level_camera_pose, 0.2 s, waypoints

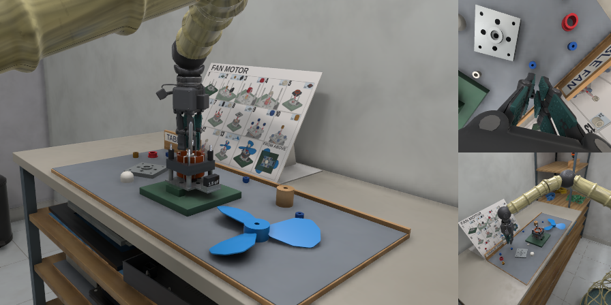R -95 254 1043, 1 100 1, 38 -1 93, 11. Camera 326, 1 26 97, 100 -3 0
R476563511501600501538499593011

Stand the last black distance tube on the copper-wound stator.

R476554501500600500533500594008
